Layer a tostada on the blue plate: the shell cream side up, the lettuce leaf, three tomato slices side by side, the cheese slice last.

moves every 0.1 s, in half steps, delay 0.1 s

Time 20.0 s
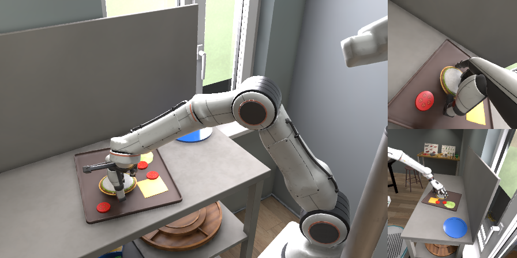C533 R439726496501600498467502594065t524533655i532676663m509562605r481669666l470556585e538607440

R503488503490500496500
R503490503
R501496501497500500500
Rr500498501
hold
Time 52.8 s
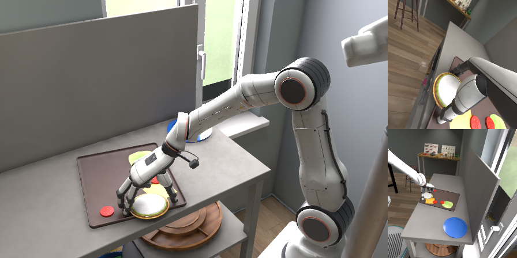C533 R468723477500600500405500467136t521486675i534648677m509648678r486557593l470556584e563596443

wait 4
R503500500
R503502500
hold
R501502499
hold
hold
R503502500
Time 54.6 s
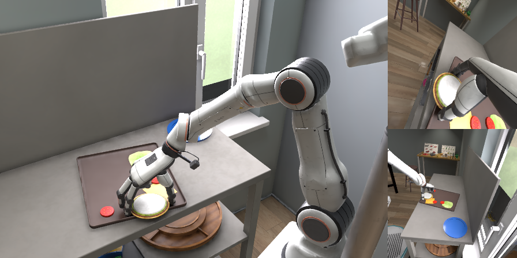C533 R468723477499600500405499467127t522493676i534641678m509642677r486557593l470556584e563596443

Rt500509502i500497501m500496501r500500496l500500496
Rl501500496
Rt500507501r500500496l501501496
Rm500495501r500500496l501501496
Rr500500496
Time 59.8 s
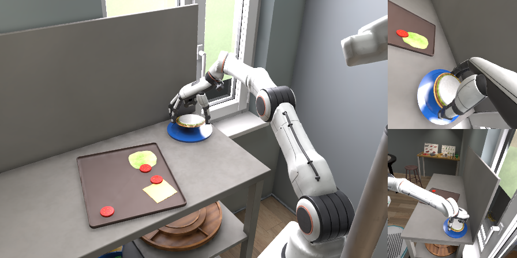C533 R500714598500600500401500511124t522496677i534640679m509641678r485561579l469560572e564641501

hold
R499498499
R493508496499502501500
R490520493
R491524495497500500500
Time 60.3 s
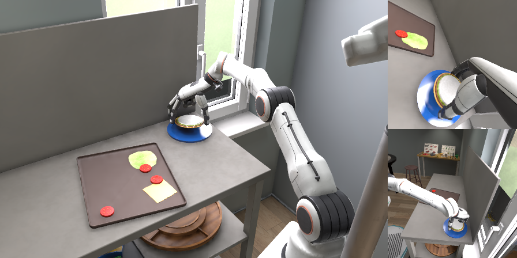C533 R499715597500600499401500512124t522496677i534640679m509641678r485561579l469560572e564641501

R496520496496500502500
R499516499
R501510499499500501500
R500506497
Ri500496501m499497500
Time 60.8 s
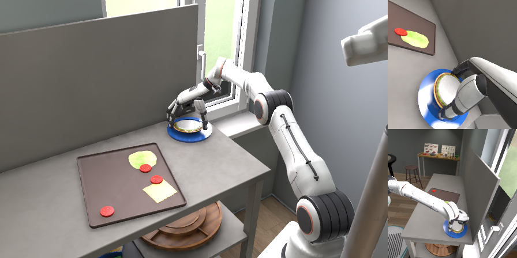C533 R497720597499600497401499512124t522496677i534640679m509641678r485561579l469560572e563645502

hold
hold
R507502495
R511504494
R510504495
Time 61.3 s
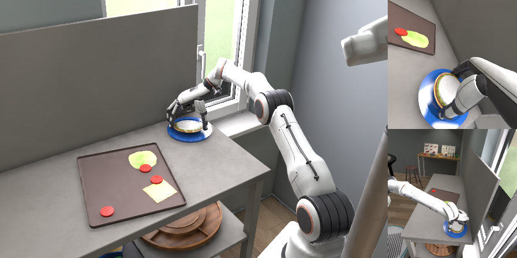C533 R498721597498600497401498512123t521496677i534640679m508641678r485561579l469560572e564644502

hold
R503504497
hold
Rt500504500i500498500m500497500
Rt500501500i500499500m500499500
Rt500499500i500501500m500501500
Rt500499500m500501500
Rt500498501i500499501m500502501
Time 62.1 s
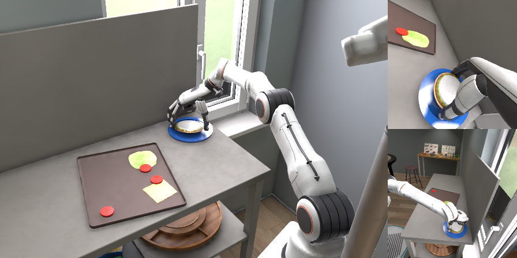C533 R499721597498600497401498512126t521495677i534641678m508642677r485561579l469560572e564643502

Rt500497500i500502500m500503500
Rt500493499i500504500m500507501r500499502l500499502
Rt500492497i500506498m500509500r501496504l500500504
Rt500494498i499504498m500509500r500498508l500498505
Rt500496499i499503499r500499506l502497508
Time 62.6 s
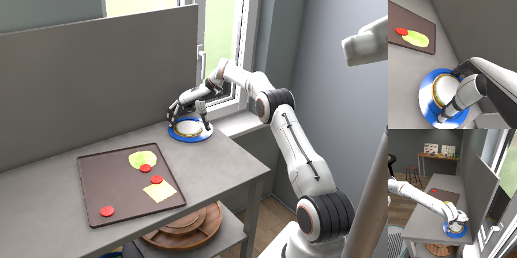C533 R499721597498600497401498512136t521487676i534644679m509649678r486558583l468559575e564643502

Ri500506498r500500504
Rr500500503l500500504
Rr500500503l500500503
Rm501500501r500500503
Rm501499501r500500503
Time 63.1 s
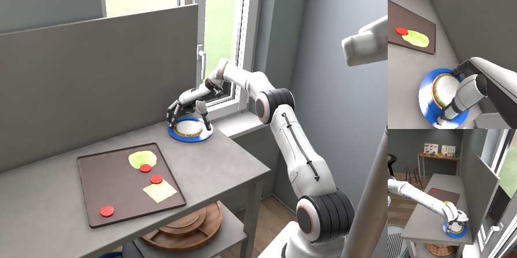C533 R499721597498600497401498512136t521484675i533645678m509652677r486558590l469556583e564644502

R500496497r500500503l501499501
R501486496m500499501
R500468494m500498500
R498448496
R495436493
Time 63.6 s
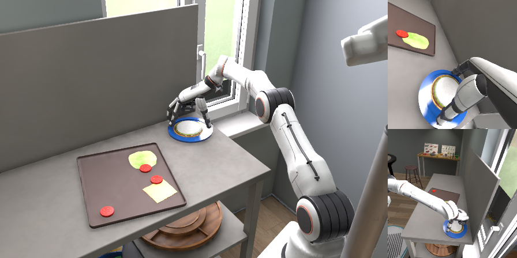C533 R499717596498600497401499512136t521484675i533645678m509650678r486557593l470555585e564643502

R492436488
R492448488
R494466489
R497482492
hold
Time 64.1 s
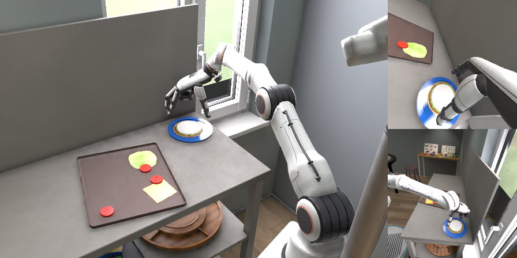C533 R497703594499600497401499512136t521484675i533645678m509650678r486557593l470555585e564639499

hold
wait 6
Rm500498500
Ri496504499m498475498
Ri492504498m497438481
Ri490503498m499421447
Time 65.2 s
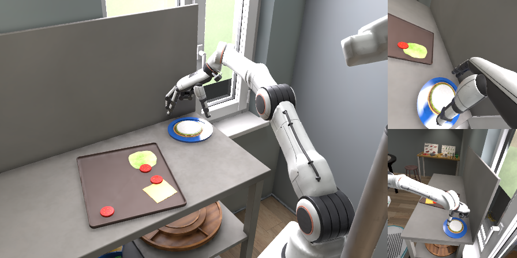C533 R497704594499600497401499512135t521484675i531647678m508634677r486557593l470555585e564639499

Ri492501499m501444437
Rm502475455
hold
Rm501498491
hold
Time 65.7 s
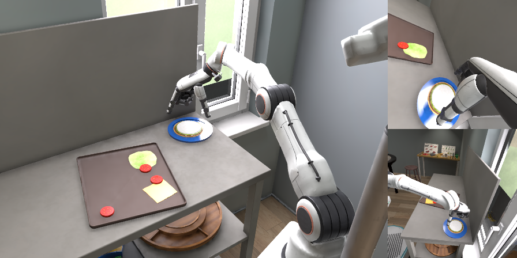C533 R497704594499600497401499512100t521484675i521649676m508561612r486557593l470555585e564639499

R500500494500502500500t500505502i500495502
R497500489500504500500t500511501i500489502m500500498
R492498479500504500500t500513501i500489501
R487498472501504501500t500511501i500491500
R483502466501506501500i500494498
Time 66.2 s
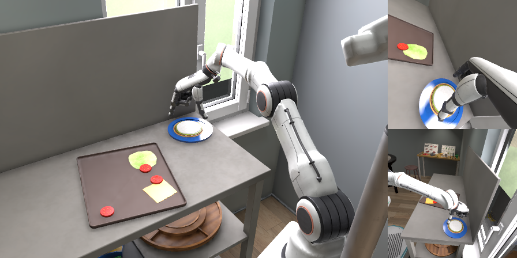C533 R496704592499600496401499515082t521495676i521636679m509562605r486557593l470555585e564635497

R478502459501506501500i500492499
R475502453501506501500t500502498i500489500
R475502450501508501500t500507499i500487500
R473504446501508501500t500509499i500487500
R473504446501506501500t500510500i500488495
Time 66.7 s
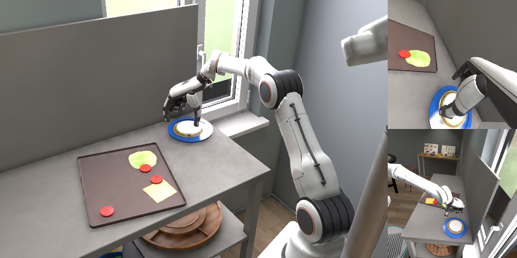C533 R489705580497600498402498521065t521505677i522619678m509562605r486558593l470555585e563622487

R473504446501506501500t500511500i500488486
R473502449501508501500t500511499i502488479
R472504448501508501500t500510495i502490484
R472504448501508501500t500509491i502490493
R473504446501508501500t501510483i501490499
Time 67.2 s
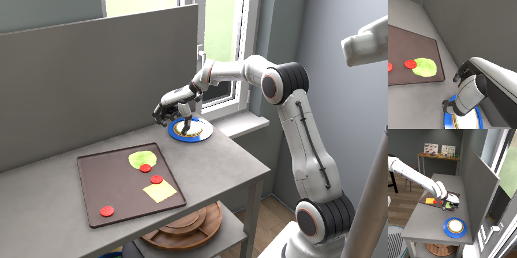C533 R481707566496600499404496528038t522522674i524599657m509562605r486558593l470555585e562612476

R474504448501508501500i501494500
R473508449501506501500t502509488i501494500
R473510449501506501500t501510494
R473512449501508501500t501510497
R473512449501508501500t501507499
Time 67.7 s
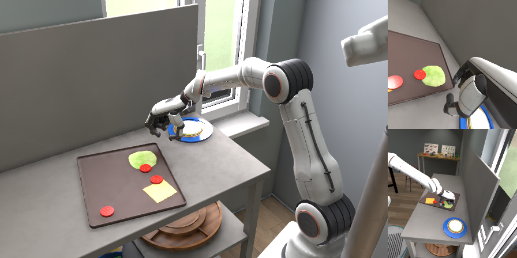C533 R473710553495600501407495535017t524537655i525589657m509561605r486558593l470555585e561606467

R476514452501506501500
R478516456501506501500t501502500
R482516463500506503500t500503500
R484512470500506503500t500503500
R489510477501504501500t500500499i500497499
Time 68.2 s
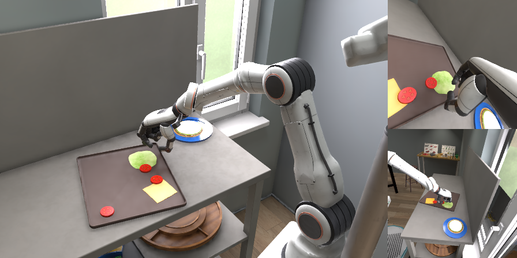C533 R467714541493600502409493541011t525543655i525589657m509561605r486558593l470555585e560603460

R492508482501504501500t500502498i500495498m500500497r500500497l500501497
R498504490t500500499i500499499m500501500r500499500l501500500
Rt500501500i500501500r500500501l500500501
Rm500500502r500500502
Rm500500501
hold
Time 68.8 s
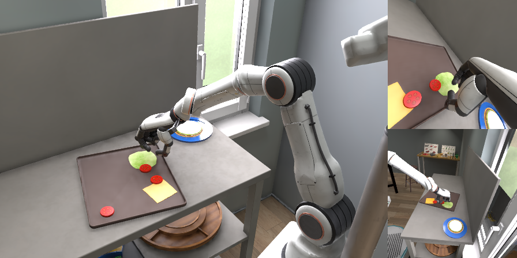C533 R465716538493600503410492543009t525545654i525588656m509562605r486557594l469555585e559602458

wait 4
R501510501
R501524501
R503540500
R503544500
R503538500
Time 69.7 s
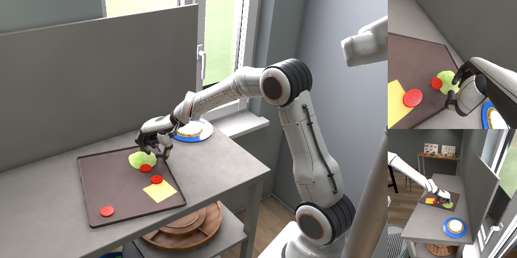C533 R465721539493600503410492543009t525545654i525588656m509562605r486557594l469555585e558604460

R501526499
R501516499
R500510500
R501512499
Rt500501501
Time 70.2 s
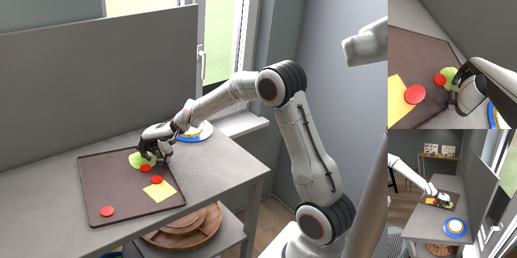C533 R465727539493600503410492544009t525545654i525588656m509562605r486557594l469555585e556606463

R501510499
hold
hold
R500502500
R500496497500502503500
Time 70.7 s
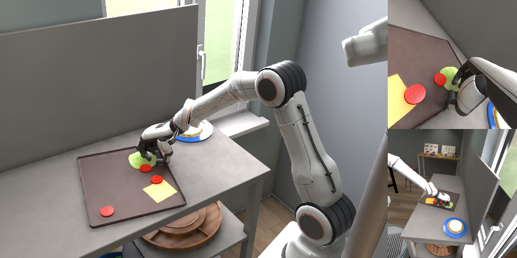C533 R466727539494600503410494544008t525545655i525588656m509562605r486557594l469555585e556606463

R498490496502508504500t499500500
R498486493502516504500t499500500
R500490494501522501500
R500502494501524501500
R500510494501518501500
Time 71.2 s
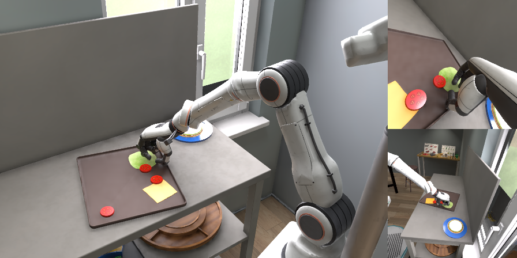C533 R465726538494600504416493554008t524546655i525588656m509562605r486557594l469555585e556604460

R500508497501510501500
R501506499500504500500
R501506499
R501504499
Rt501499500
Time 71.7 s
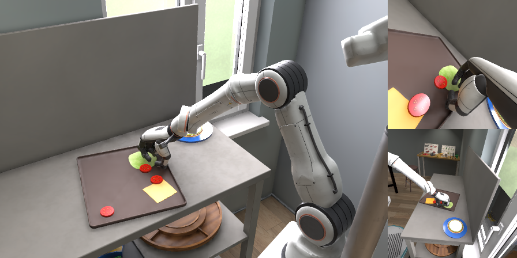C533 R465728537493600504421492561008t524546654i525588656m509562605r486557594l469555585e555604459

hold
hold
Rt500504501i500496500
hold
Ri500495500
Rt500503500i500495500
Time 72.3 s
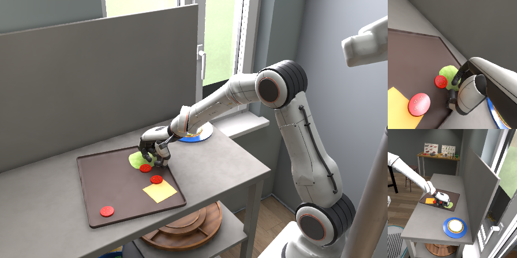C533 R465728537493600504421492561003t524549654i525585656m509562605r486557594l469555585e555604459

hold
Ri500495500
Rt500503500i500495500
hold
Rt500503500i500495500
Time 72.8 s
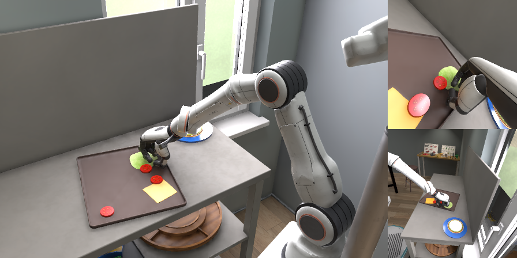C533 R465728537493600504421492561000t524552654i526580657m509562605r486557594l469555585e555604459

Rt500504500i500500501
hold
Rt501504500i500501500
Rt501505500
hold
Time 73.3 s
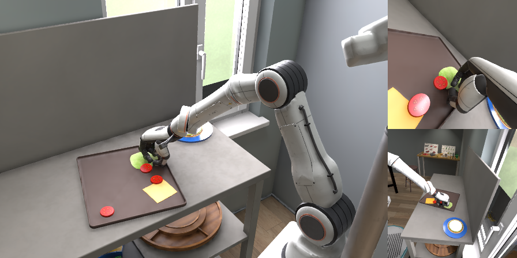C533 R465728537493600504421492561000t524556655i526579657m509562605r486557594l469555585e555604459

Rt500504500
Rt500505499
hold
Rt500501499i500498500
Rt501503498i501496499m500500497r500500498l501500497
Rt501505497i501494498m500499495r500500496l501501496
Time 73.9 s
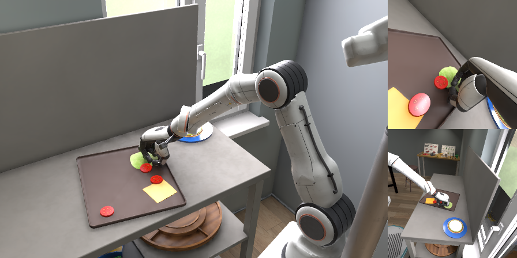C533 R465728537493600504421492561000t524558655i526580657m509562605r486557594l469555585e555604459

Rt501505497r500500496
Rm500500495r500500496l501501496
Rm500500495r500500496
Rr500500496l501501497
Rm500500496r500501496l500501497
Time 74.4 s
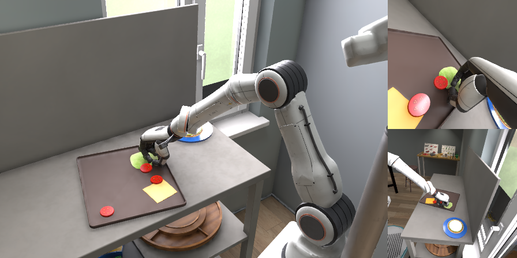C533 R465728537493600504421492561000t524558655i526579656m509562598r486557588l470557579e555604459

R501500499m500500496r500501496l500501497
R500494500m500500496r500501496l500501497
R497482503m500501496r499501496l500501497
R493464505l500501497
R489444509m500502498r499502498
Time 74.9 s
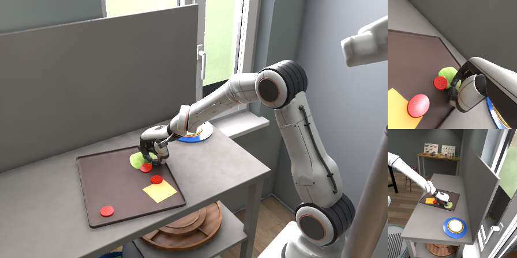C533 R464727538493600504421492561000t524558655i526579656m509562592r486558582l470558574e555604459

R485426514m500502498l500501499
R480416517r500502499
R478420518r500502499
R480432517
R486450512
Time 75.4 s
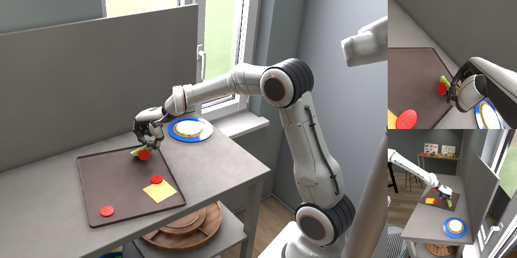C533 R460708542493600504421492561000t524558655i526578656m509564589r486561580l469560572e558602456

R493470505
R499488501
hold
hold
hold
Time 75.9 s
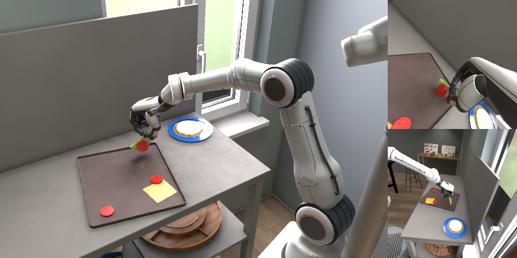C533 R457701543494600504421492561000t524558655i526578656m509564589r486561579l469560572e558601455

hold
hold
hold
hold
hold
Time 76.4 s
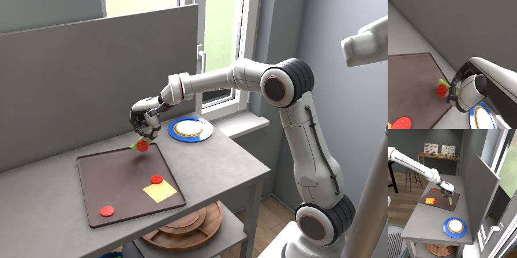C533 R458701543494600504421492561000t524558655i526578656m509564589r486561579l469560572e558601455

hold
hold
hold
hold
hold
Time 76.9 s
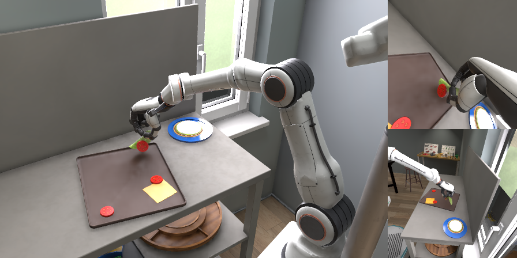C533 R458701543493600504421492561000t524558655i526578656m509564589r486561579l469560572e558601455

hold
hold
hold
hold
hold
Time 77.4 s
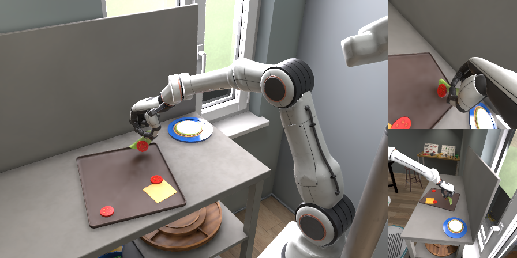C533 R458701543493600504421492561000t524558655i526578656m509564589r486561579l469560572e558601455

hold
hold
hold
hold
R503496503500510500500
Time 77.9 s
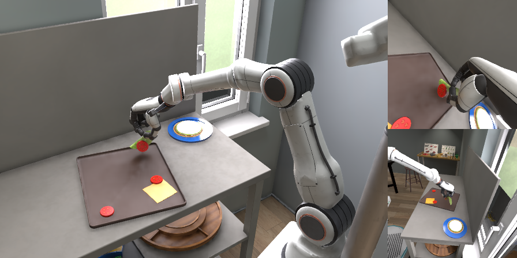C533 R458701543493600504421492561000t524558655i526578656m509564589r486561579l469560572e558601455

R506494505500518500500
R510492507500522500500
R513494512499524499500
R518492516499528499500
R520492520499530499500
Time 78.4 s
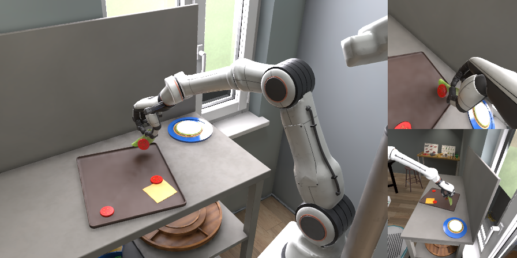C533 R459700545494600504432493573000t524558655i526578656m509564589r486561579l469560572e558601454

R521490522499530499500
R524490524500532497500
R528492528500534497500
R529492531499534499500
R530494532499534499500
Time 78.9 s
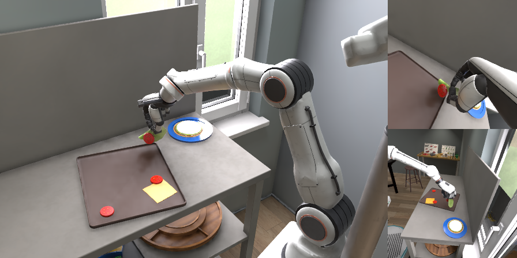C533 R465699552496600504457495590000t524558655i526578656m509564589r486561579l469560572e557601454

R531494531500534497500
R531494531500536497500
R529496531500536497500
R529498531500536497500
R529498531500534497500
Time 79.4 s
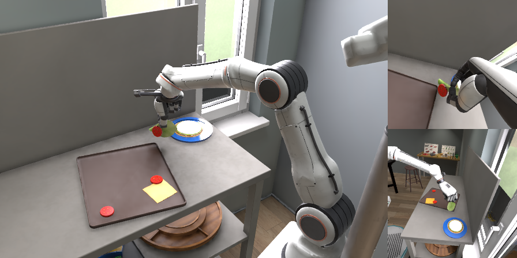C533 R473697561497600503488497599000t525558655i526578656m509564589r486561579l469560572e554604457

R528500528497534497500
R527500527497532497500
R524500521499530499500
R521500519499530499500
R518500516500528497500
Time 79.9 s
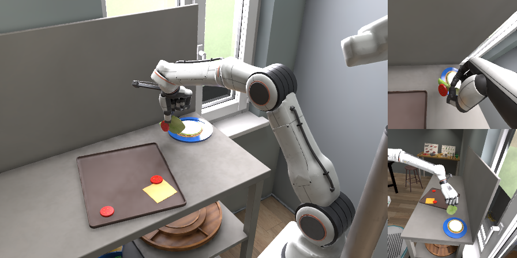C533 R480697568498600502520499598000t525558655i526578657m509564589r486561579l469560572e550608462

R515500513498526496500
R510500509499522499500
R507500507499520499500
R504500501499512499500
hold
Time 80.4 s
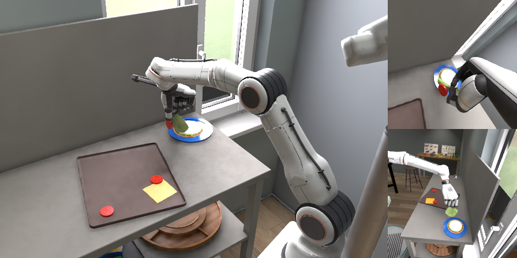C533 R483698572499600500542500591000t525558655i526578657m509564589r486561579l469560572e546614467

hold
hold
hold
hold
hold
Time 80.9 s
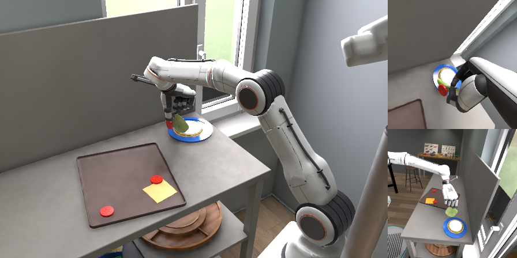C533 R483698572500600500544500590000t525558655i526578657m509564589r486561579l469560572e545614467

hold
hold
hold
hold
hold
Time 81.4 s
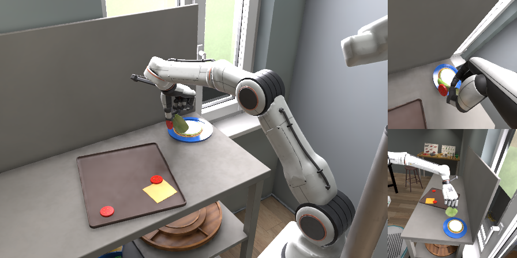C533 R483698572500600500544500590000t525558655i526578657m509564589r486561579l469560572e545614467

hold
hold
hold
hold
hold
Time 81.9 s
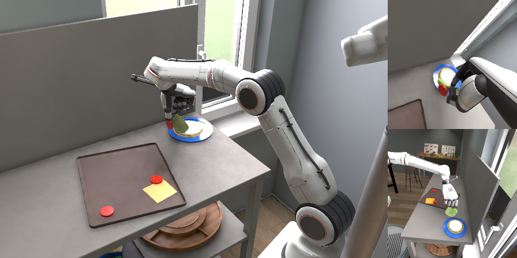C533 R483698572500600500544500590000t525558655i526578657m509564589r486561579l469560572e545614467

R509510508
R518522516
R526528528
R529522537
R529516545
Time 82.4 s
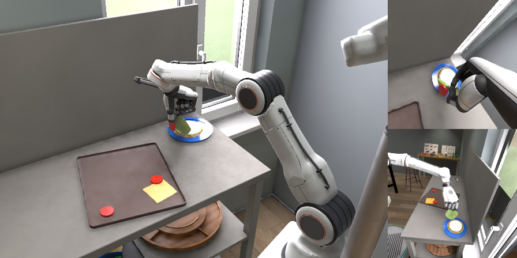C533 R486702576500600500544500590000t525558655i526578657m509564589r486561579l469560572e545616470

R528512549
R525512550
R527516548
R527520548
R524526545
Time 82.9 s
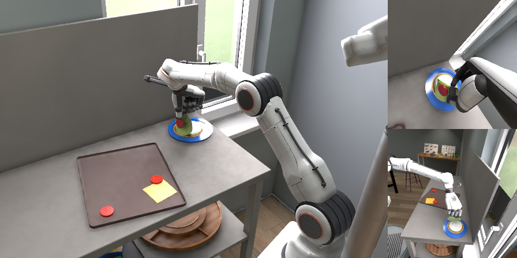C533 R493707589500600499544500590000t525558655i526578657m509564589r486561579l469560572e546621477

R524530543
R522532541
R522534538
R519536536
R516530530
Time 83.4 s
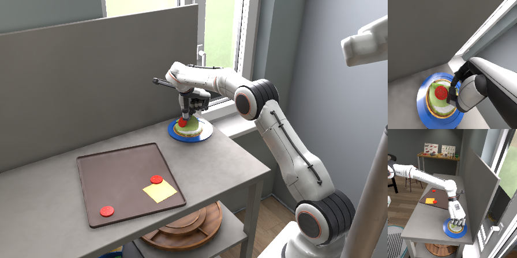C533 R499715601500600499544500590000t525558655i526578657m509564589r486561579l469560572e546630485

R514518523
R511510518
R509510514
R506506508
hold
